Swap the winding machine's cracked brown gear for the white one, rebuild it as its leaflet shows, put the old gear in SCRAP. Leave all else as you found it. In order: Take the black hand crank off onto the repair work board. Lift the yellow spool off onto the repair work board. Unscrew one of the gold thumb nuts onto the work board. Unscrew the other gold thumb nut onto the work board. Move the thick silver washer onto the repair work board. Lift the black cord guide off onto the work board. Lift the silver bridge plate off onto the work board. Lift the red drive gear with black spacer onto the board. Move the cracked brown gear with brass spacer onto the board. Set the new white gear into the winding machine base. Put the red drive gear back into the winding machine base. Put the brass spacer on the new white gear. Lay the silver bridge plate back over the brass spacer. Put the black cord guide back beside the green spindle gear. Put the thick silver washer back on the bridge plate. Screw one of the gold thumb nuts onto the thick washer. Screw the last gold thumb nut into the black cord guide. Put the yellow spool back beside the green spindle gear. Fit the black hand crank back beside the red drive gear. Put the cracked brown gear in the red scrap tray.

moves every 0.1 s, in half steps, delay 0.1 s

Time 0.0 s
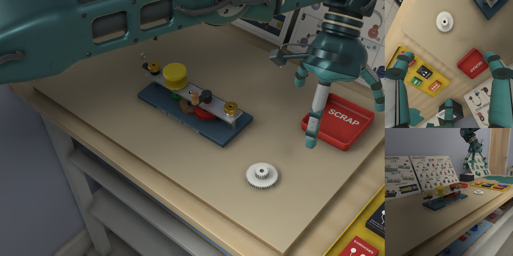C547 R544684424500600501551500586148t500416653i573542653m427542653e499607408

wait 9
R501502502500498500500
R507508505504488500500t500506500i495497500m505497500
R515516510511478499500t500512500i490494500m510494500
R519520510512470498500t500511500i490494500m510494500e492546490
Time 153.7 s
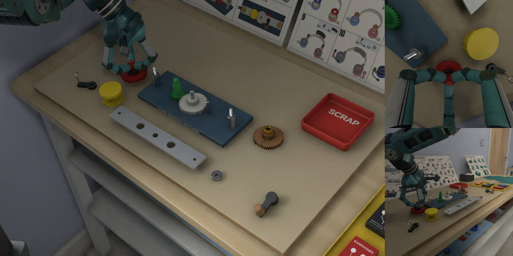C547 R448718501500600500407500538011t500485636i512507636m489506636e418632449

Rt500503498i494496496m505497497
Ri494496496
R500500500
R500496500i495496496
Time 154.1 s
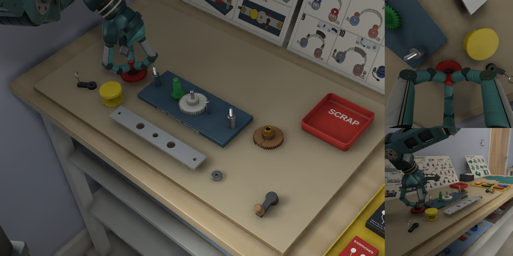C547 R448718501500600500407500538011t500485636i512507636m489506636e418632449

R500476500
R503452497
R510426488
R522412477t500504497i494496495
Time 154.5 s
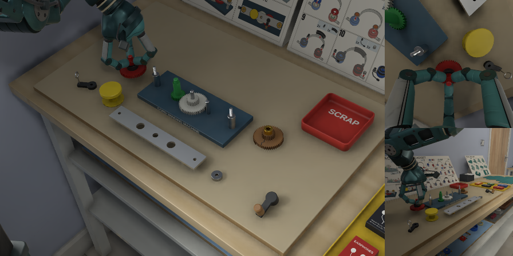C547 R448713501501600500407500538011t500485636i512507636m489506636e418635446

R543422463t500505497i493495495m506496496
R561442447t500506496i492495494m507495495
R574470435i492495494
R581492430t500505497i492494494
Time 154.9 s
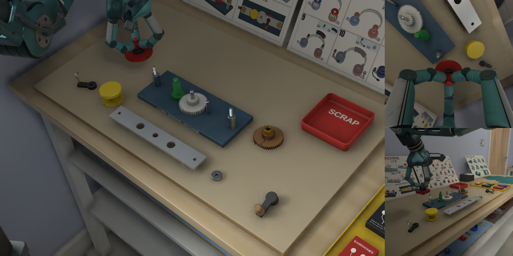C547 R456697493500600501407500538011t500485636i512507636m489506636e420641437

R583504429i492494494
R581506430t500503498i495496496m504497497
R581508430i495496496m504497497
R577512432i494495496m505497497
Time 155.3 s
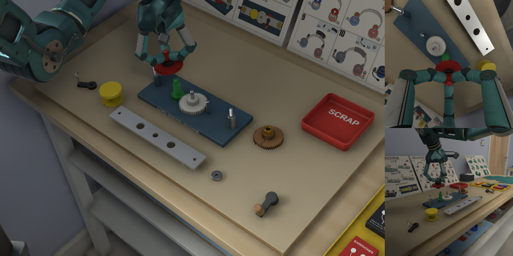C547 R473697479500600501407500538011t500485635i512507636m489506636e425644427

R569520438i495496496m504497497
R559526450i495496496m504497497
R537528469t500504498i494495496m505496497
R517524486t500505498i493494495m506496496
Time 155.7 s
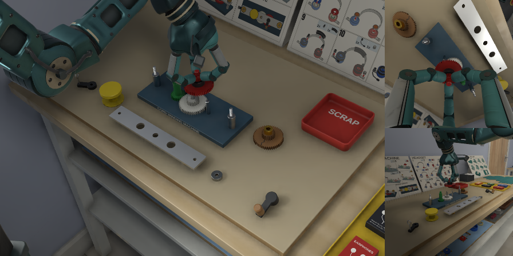C547 R488701466500600500407500538011t500485635i512507636m489506636e429645421

R504516495i494495495m505496496
Rt500504498i495495496m504497497
Ri495495496m504497497
R500498500i495495496m504497497
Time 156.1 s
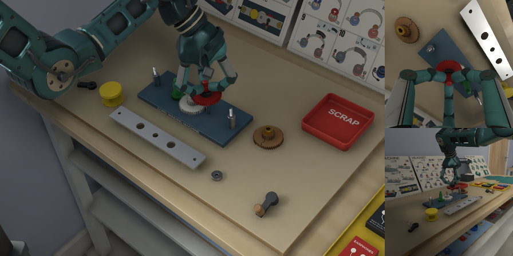C547 R490704464500600500407500538011t500485636i512507636m489506636e430646421

Ri495495496m504497497
Ri495495496m504496497
Ri495495496m504496497
Ri495495496m504496497
Ri495495496m504496497
Ri495495496m504496497
R500500500i495495496m504496497
R500504500i495495496m504496497
R500510500i495495496m504496497
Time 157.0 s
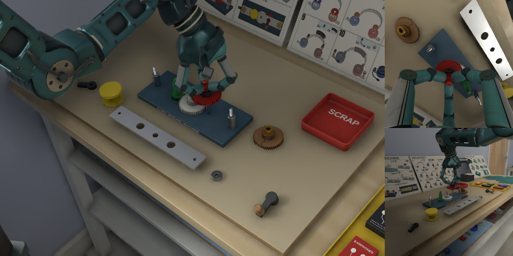C547 R490704464501600500407500538011t500485636i512507636m489506636e430646420

R502512501i495495496m504496497
R502510501i495495496m504496497
Ri495495496m504496497
Ri495495496m504496497
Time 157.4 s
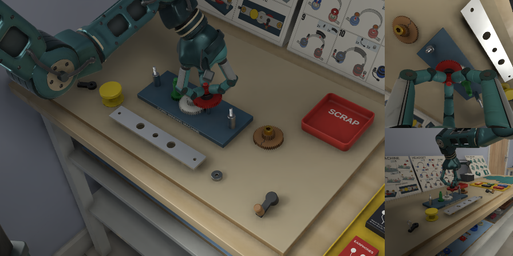C547 R490707464500600500407500538011t500485636i512507636m489506636e430645421

Ri495495496m504496497
Rt500504497i495495496m504496497
Ri495495496m504497497
Ri495495496m504497497
R500502500i495495496m504497497
R500512500i495495496m504496497
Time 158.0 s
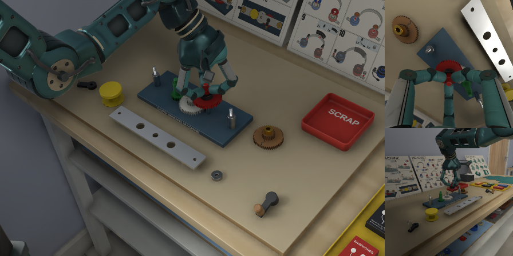C547 R490707464500600500407500538011t500485636i512507636m489506636e430645421

R500522500i495495496m504496497
R500528500i495495496m504496497
R500528500i495495496m504496497
R500524500i495495496m504496497
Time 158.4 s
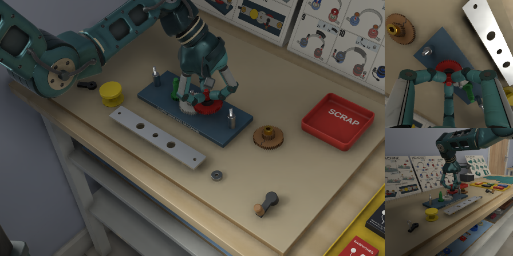C547 R490711464500600500407500538011t500485636i512507636m489506636e430645421

R500518500i495495496m504496497
R498510499i495495496m504496497
Ri495495496m504496498
Ri495495496m504496498
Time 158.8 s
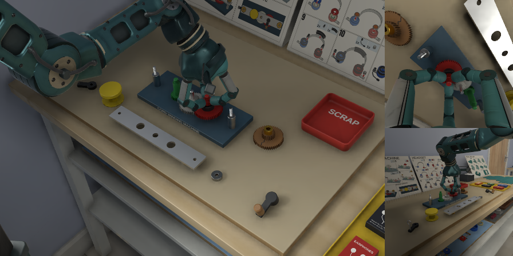C547 R490715464501600500407500538011t500485636i512507636m489506636e431645422

R500500500i495495496m504496497
Rt500503498i496496497m503497498
Rt500501499i499499499m501499499
Rt500499500i501500500m499500500
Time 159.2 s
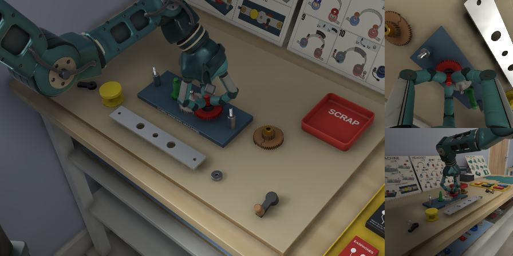C547 R490715464501600500407500538011t500485636i512507636m489506637e431645421

Rt500499500m499501500
Rt500498500i501501500m498501500
Rt500498500i502501500m498501500
Rt500494500i505503500m494503500
Rt500496500
hold
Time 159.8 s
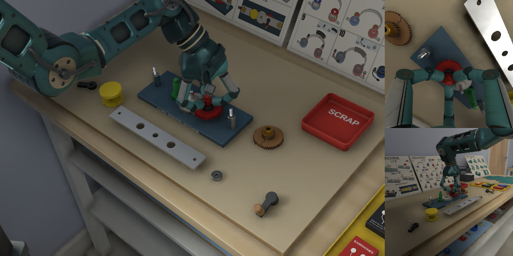C547 R490715464501600500407500538022t500480636i517510637m484509637e431645421

hold
R500496500
R500476500
R501456498
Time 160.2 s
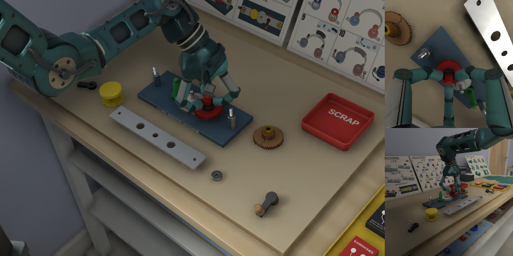C547 R490714464500600500407500538026t500479636i519511637m482511637e431645421

R512444492499498502500
R530448481499496502500t500498501i501501500m498501500
R557472467500492500500
R576502455500486500500
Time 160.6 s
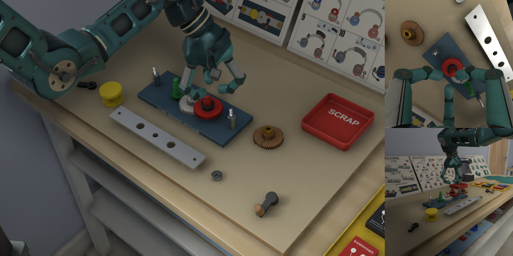C547 R494703461500600500407500536028t500478637i519511637m481511637e431645420

R585526447500484500500
R584536448500486500500
R576540455500488500500
R564538463500490497500
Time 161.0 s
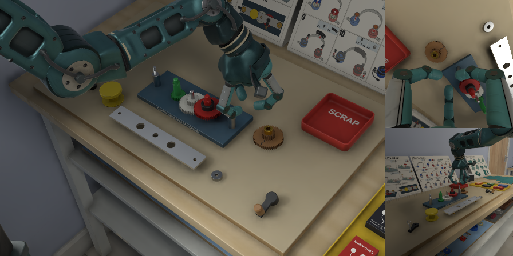C547 R512709451499600500403499526030t500477637i520511637m480512637e440643418

R542532476500492497500
R523524485
R510514495
hold
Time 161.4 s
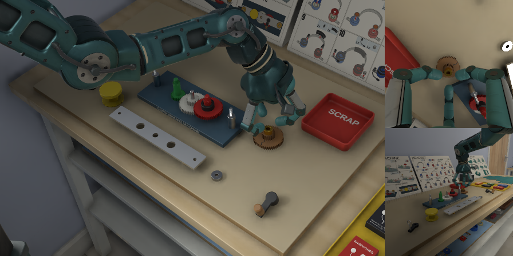C547 R520715446500600500402500521030t500477637i520511637m480512637e447639418

hold
hold
hold
R500514500
R500526500
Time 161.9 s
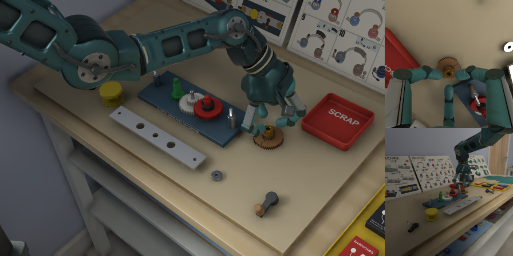C547 R520715446500600500402500522030t500477637i520511637m480512637e448639418

R500528500
R499522502
R500512500
hold
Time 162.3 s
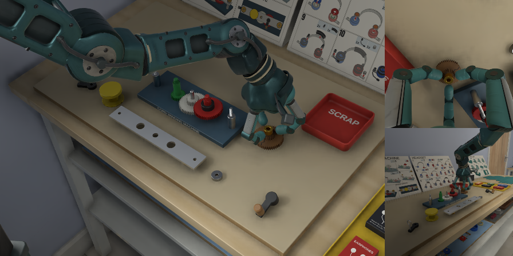C547 R520721446500600500402500522030t500477637i520511637m480512637e450637419

R500500500
Rt500504500i497498500m503498500
Rt500506500i495497500m505497500
hold
Rt500504500i495497500m505497500
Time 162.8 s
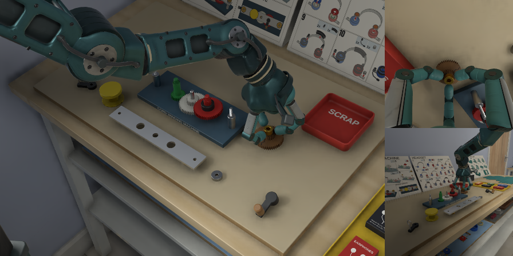C547 R520721446500600500402500522024t500480637i517510637m482510637e450637419

Rt500504500i495497500m505497500
Rt500504499m505497499
Rt500500499i499499499m501499499
Rt500501498i496498497m504498497
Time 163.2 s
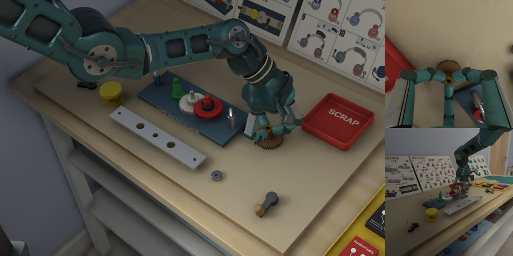C547 R520721446500600500402501522014t500484637i513508638m487508638e450637419

Rt500503497i495497496m505497496
Rt500503498
Rm504498497
Ri496498497
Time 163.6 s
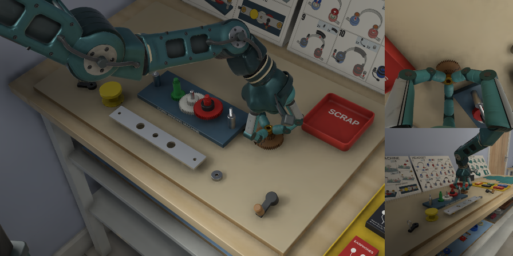C547 R520721446500600500402500522013t500484636i512507636m487507636e450637419

hold
R500496500
R500478500
R496458502
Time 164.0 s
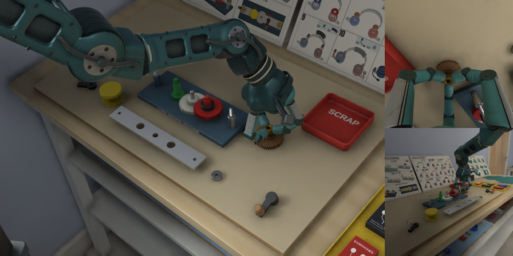C547 R520721446500600500402500522013t500484636i512507636m487507636e450637419

R481436513
R461430524
R439442540
R424466548
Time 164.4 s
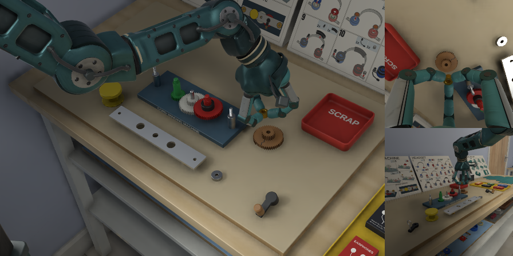C547 R516709449501600500402501522013t500484636i512507636m488507636e443641417

R418486556
R416498557
R415504556
R418508553
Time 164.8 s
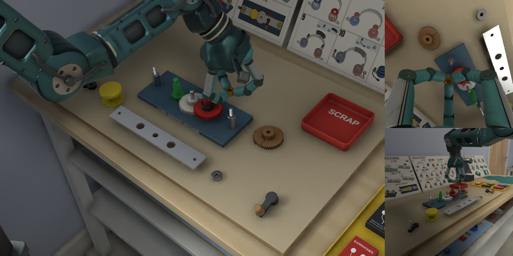C547 R500704460501600500402501521013t500484636i512507636m488507636e433645419

R428514547
R441524539
R464528524
R484524513
